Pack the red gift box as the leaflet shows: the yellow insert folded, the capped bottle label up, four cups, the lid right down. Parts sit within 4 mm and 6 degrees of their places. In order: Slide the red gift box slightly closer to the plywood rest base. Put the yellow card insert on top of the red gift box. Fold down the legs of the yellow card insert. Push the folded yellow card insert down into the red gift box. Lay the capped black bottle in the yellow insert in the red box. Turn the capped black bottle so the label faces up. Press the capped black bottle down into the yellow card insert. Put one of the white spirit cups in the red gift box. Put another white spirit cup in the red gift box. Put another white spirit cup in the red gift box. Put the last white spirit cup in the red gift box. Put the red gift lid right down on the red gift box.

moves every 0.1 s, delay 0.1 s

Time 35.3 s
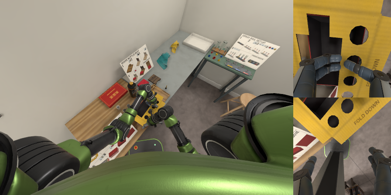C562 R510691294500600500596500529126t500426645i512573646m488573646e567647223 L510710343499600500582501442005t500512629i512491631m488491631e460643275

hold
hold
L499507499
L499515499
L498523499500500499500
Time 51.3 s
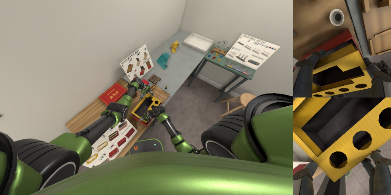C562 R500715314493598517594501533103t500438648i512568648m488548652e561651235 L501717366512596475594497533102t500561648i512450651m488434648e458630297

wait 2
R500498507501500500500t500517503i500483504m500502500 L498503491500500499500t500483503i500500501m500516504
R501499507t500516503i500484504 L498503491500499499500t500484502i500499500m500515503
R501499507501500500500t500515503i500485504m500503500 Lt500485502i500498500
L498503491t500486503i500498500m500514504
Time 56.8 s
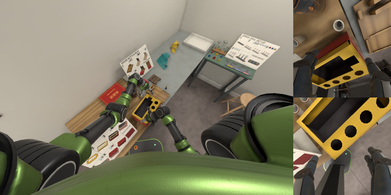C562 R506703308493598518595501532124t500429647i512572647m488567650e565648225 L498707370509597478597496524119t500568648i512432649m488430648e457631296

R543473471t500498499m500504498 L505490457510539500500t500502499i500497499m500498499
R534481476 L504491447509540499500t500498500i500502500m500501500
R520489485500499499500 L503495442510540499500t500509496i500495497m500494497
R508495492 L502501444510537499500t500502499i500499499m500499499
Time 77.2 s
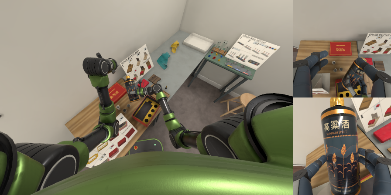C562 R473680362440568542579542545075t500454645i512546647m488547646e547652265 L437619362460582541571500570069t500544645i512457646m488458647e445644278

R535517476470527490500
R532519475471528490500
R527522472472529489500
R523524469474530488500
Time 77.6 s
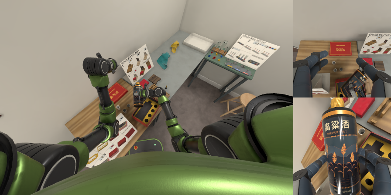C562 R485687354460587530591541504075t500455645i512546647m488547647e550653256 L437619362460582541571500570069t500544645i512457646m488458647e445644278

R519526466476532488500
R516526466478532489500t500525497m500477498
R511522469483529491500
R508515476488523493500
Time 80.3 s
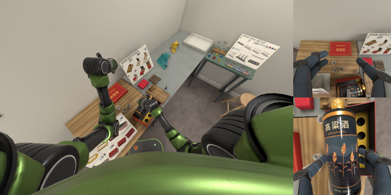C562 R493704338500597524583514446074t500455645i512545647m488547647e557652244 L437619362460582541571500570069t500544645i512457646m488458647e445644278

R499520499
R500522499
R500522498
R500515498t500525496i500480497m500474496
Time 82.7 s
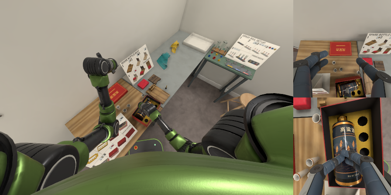C562 R493714338503596528583513446000t500497642i512505645m488514644e558652244 L437619362460582541571500570069t500544645i512457646m488458647e445644278

R501489495499499504500t500466499m500527499
R502492491497499509500t500483497i500519497
R503498487495498514500t500492498
R504503483494497518500t500496499
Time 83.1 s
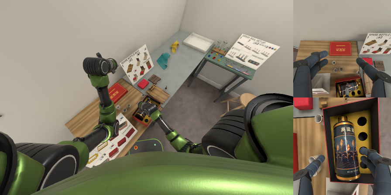C562 R493710337499596527583516446093t500445647i512555647m488556647e559652243 L437619362460582541571500570069t500544645i512457646m488458647e445644278

R504506481493496521500i500501500
R504508480493497522500
R504508481493497523500
R503508481493497522500
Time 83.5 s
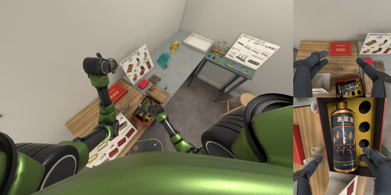C562 R493712331478595520580529448100t500441646i512558646m488557647e561651236 L437619362460582541571500570069t500544645i512457646m488458647e445644278

R503507482493497521500
R503507483494497519500
R502505488496498514500
hold
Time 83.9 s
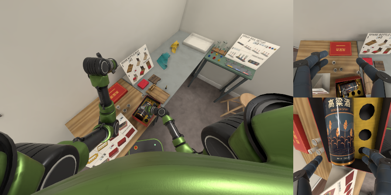C562 R494714325455589511573544447100t500441646i512558647m488557647e559650231 L437619362460582541571500570069t500544645i512457646m488458647e445644278

hold
hold
hold
hold
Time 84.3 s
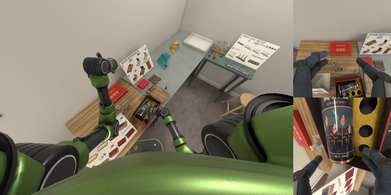C562 R494715324449586510570548447100t500441646i512558647m488557647e558650230 L437619362460582541571500570069t500544645i512457646m488458647e445644278

hold
hold
R500499499500500501500
R500500499
R500501499
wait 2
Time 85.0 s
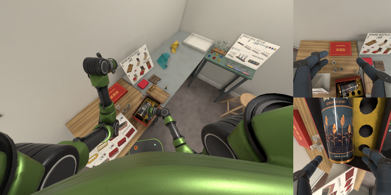C562 R494715324448585509570548447100t500441646i512558647m488557647e558650230 L437619362460582541571500570069t500544645i512457646m488458647e445644278

hold
R496505500499500499500
R493510501498499499500
R490515502
R489516503498499499500
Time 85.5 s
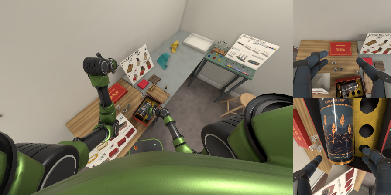C562 R493716324449585509570548447100t500441646i512558647m488557647e558650232 L437619362460582541571500570069t500544645i512457646m488458647e445644278

R489516502499499499500
R490514501
R492514500
R493513499
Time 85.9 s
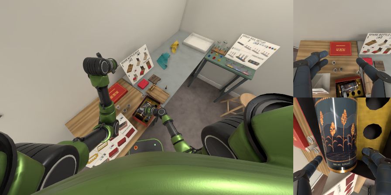C562 R490722325449586506571546447100t500441646i512558647m488557647e558651236 L437619362460582541571500570069t500544645i512457646m488458647e445644278

R495509500
hold
hold
R499502499t500504500i500495501m500497500
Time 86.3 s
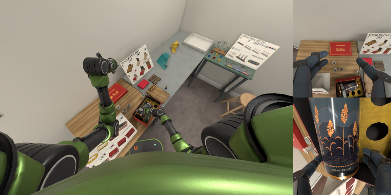C562 R488725325450586506572545447100t500441646i512558646m488557647e557652238 L437619362460582541571500570069t500544645i512457646m488458647e445644278

Rt500505500i500494501m500496500
Rt500505500
Rt500505500i500494500m500496500
Rt500500501i500499500m500496500
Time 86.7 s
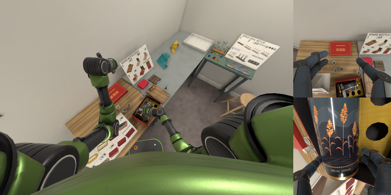C562 R488725325450587506572545447093t500445645i512556646m488554647e557652238 L437619362460582541571500570069t500544645i512457646m488458647e445644278

Rt500499500m500496500
Rm500496500
Rm500496500
Rm500496500
Rm500496500
Rm500496500
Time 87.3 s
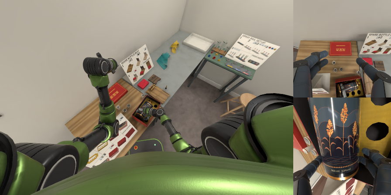C562 R488725325450587506572545447091t500444645i512556646m488548647e557652238 L437619362460582541571500570069t500544645i512457646m488458647e445644278

Rm500495500
Rt500505501i500494501m500497500
Rt500507501i500493501m500496500
Rm500497500
hold
Rt500507500i500495501m500494500
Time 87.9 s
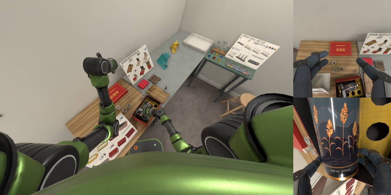C562 R488726325450586506572545447086t500446646i512551647m488546647e557652238 L437619362460582541571500570069t500544645i512457646m488458647e445644278

Rt500508500i500496500m500493500
Rt500508500i500496500m500491500
Rt500510500i500495500m500489500
Rt500511500i500495500m500488499
R500500499499500499500t500512500i500494500
R500498499497499498500t500513500i500494500m500487499
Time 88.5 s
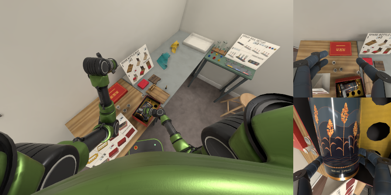C562 R488726325450586506572546447083t500447645i512548647m488546647e557652238 L437619362460582541571500570069t500544645i512457646m488458647e445644278

R499497500495498496500
R499496500494498493500t500515500i500493500m500486499
R498496500493497490500t500516500i500492500m500485499
R498496501493497488500t500517500i500491500
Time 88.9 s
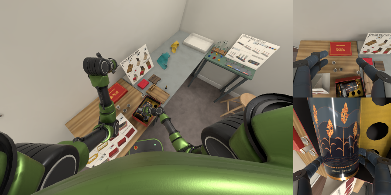C562 R487725325454589501575539447082t500448645i512547647m488546646e557652240 L437619362460582541571500570069t500544645i512457646m488458647e445644278

R498497501492497487500t500518500m500484499
R499497501492497487500t500519500i500490500m500483499
R499497501492497487500t500520499i500489500m500482499
R498498501493497487500
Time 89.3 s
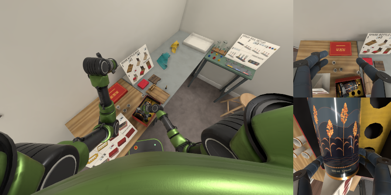C562 R487725325467594491581524447082t500448646i512547647m488546647e555652245 L437619362460582541571500570069t500544645i512457646m488458647e445644278

R498498501493497487500t500521498i500487499m500480498
R498498501493497487500
R498499500493497488500t500523499i500485499m500478498
R498500500495497488500
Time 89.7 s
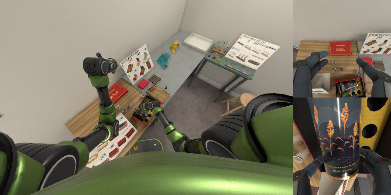C562 R487725326481597482586507449081t500449645i512547647m488547647e552653251 L437619362460582541571500570069t500544645i512457646m488458647e445644278

R499501500497498490500t500525498i500484499m500477497
R500501499
hold
hold
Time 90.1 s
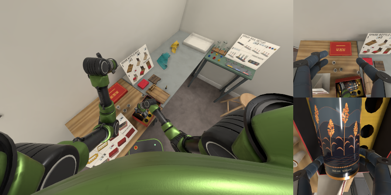C562 R486725326491597479587498451081t500449645i512547647m488546647e550653256 L438619362460582541571500570069t500544645i512457646m488458647e445644278

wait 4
Rt500513500i500492500m500488500
Rt500499500i500499500m500499500
Rt500499500i500502500m500502500
Rt500498500i500503500m500503500
Rt500498500i500504500m500504500
Rt500496500i500506500m500507500
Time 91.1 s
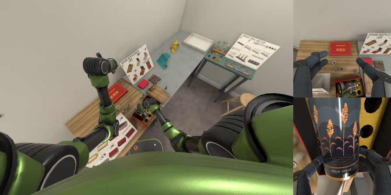C562 R486725326491597479587497451086t500445645i512549647m488548647e549653256 L437619362460582541571500570069t500544645i512457646m488458647e445644278

Rt500497501
hold
Rt500498501
hold
R499498500
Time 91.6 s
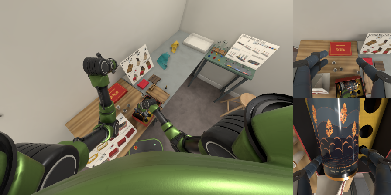C562 R486725326491597479587497451094t500443646i512554647m488554647e549653256 L437619362460582541571500570069t500544645i512457646m488458647e445644278

R500494501
R500489502
R501485503
R502483504t500497499i500503499m500502500
R504480506500500501500t500496499
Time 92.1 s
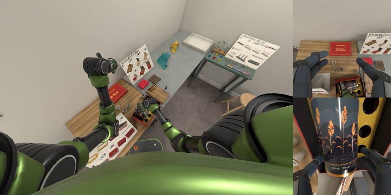C562 R487722326492597479587497451094t500443646i512554647m488554647e549653256 L437619362460582541571500570069t500544645i512457646m488458647e445644278

R508483511501501503500
R514491517503502506500t500499500i500501500
R519499522505503509500t500502500
R522503524506504510500
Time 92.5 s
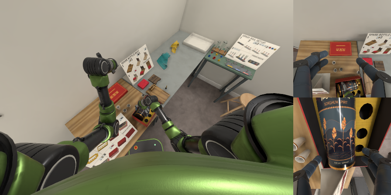C562 R489717330489597480587500450100t500440645i512557646m488556647e550653256 L437619362460582541571500570069t500544645i512457646m488458647e445644278

R522505524506504511500
R522505524506504510500
R518505520505503508500
R511502512503502505500
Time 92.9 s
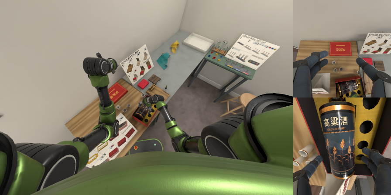C562 R495718337478596486584512447098t500442645i512557646m488556647e551653255 L437619362460582541571500570069t500544645i512457646m488458647e445644278

hold
hold
hold
hold
hold
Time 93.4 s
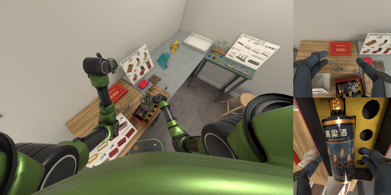C562 R498719341472595489582518446098t500442645i512557646m488556647e551653256 L437619362460582541571500570069t500544645i512457646m488458647e445644278

hold
R499505500501501500500t500503500i500498500m500499500
R497511500502501500500t500507501i500495501m500496501
R496515499503501500500t500503500i500498500m500499500
R495515498t500501500m500499500
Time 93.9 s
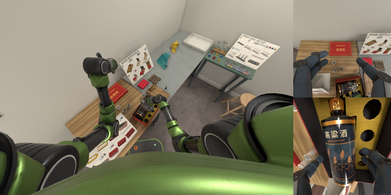C562 R498721342472595490582519446094t500444645i512555647m488555647e551653256 L437619362460582541571500570069t500544645i512457646m488458647e445644278

R496514498t500498500
R496513498
R497512499t500499500
R497510499
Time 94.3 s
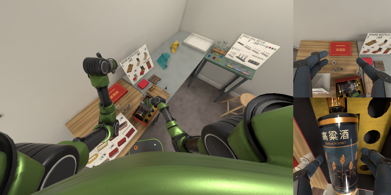C562 R496726341472596492582520446093t500445646i512554647m488554647e551653256 L437619362460582541571500570069t500544645i512457646m488458647e445644278

R498507499
hold
hold
R499500499t500503500i500496500m500497500
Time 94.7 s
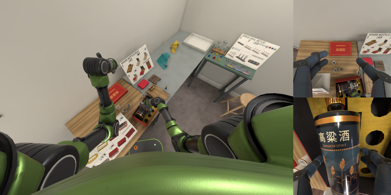C562 R496729341472596492582520446092t500446646i512555647m488554647e550653257 L437619362460582541571500570069t500544645i512457646m488458647e445644278

Rt500504500i500495500m500496500
Rt500504500i500495500
Rt500505500i500495500m500496500
Rt500499500i500495500m500496500
Ri500499500m500496500
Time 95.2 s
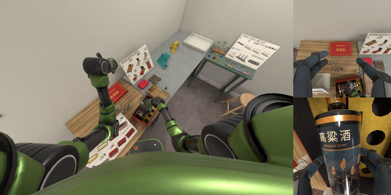C562 R495729341472596492582520446085t500448646i512550646m488550647e550653257 L437619362460582541571500570069t500544645i512457646m488458647e445644278

Rt500509500i500493500m500494500
Rt500521499i500487500m500488500
Rt500529497i500480499m500482499
hold
Rt500528496i500478498m500479498
hold
Rt500527497
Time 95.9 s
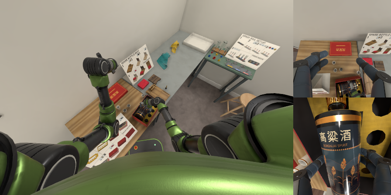C562 R495729341472596492582520446081t500451645i512549646m488549647e550653257 L437619362460582541571500570069t500544645i512457646m488458647e445644278

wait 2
R500497498502501498500
R499494497504501497500
R498490497505501496500
R498487497506501495500
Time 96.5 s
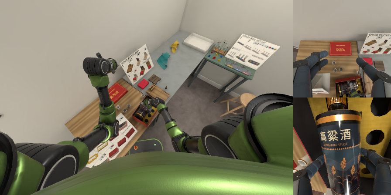C562 R495728341474596495582519445081t500451645i512549646m488549647e551653256 L437619362460582541571500570069t500544645i512457646m488458647e445644278

R498484497507501494500
R498484497508502494500
R498481499509502494500
R498482499509502495500
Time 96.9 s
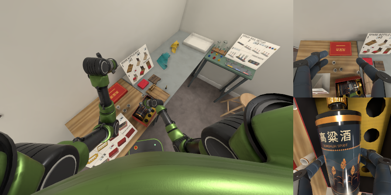C562 R495724340480598503582518446081t500451645i512549646m488549647e552653252 L437619362460582541571500570069t500544645i512457646m488458647e445644278

R499486500507502496500
hold
hold
R500497499501500500500
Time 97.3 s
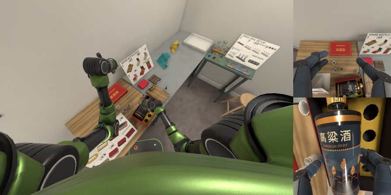C562 R495721341485598510582518445081t500451645i512549646m488549647e553653249 L437619362460582541571500570069t500544645i512457646m488458647e445644278

hold
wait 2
R500501499
R500505499500500501500
R500508499499500501500
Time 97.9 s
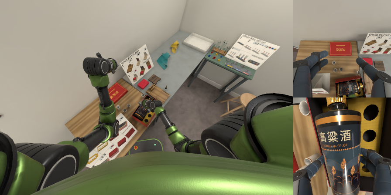C562 R494721341485598511582518445081t500451645i512549646m488549647e554653248 L437619362460582541571500570069t500544645i512457646m488458647e445644278

R500509499
R499507499
R499506497
R499506497
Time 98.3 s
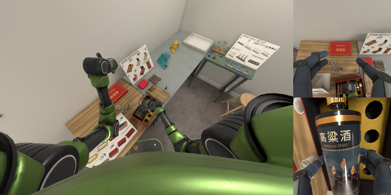C562 R494725341484598510582519445081t500451645i512549646m488549647e553653249 L437619362460582541571500570069t500544645i512457646m488458647e445644278

R499506497
R500507498
R500507499
R500508499
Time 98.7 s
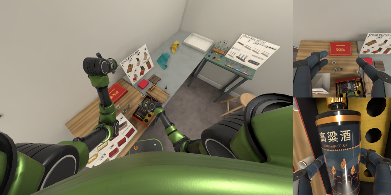C562 R494727340484598510582519445081t500451645i512549646m488549647e553653250 L437619362460582541571500570069t500544645i512457646m488458647e445644278

R500508499
hold
hold
R500500499
